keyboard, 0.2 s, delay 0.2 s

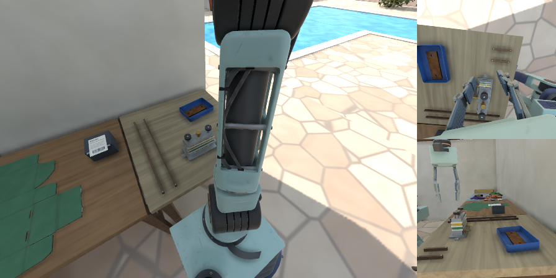R 99 394 543, 0 100 0, 80 0 -60, 60. Camera 624, 0 77 64, 100 0 0

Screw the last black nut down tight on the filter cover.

esc
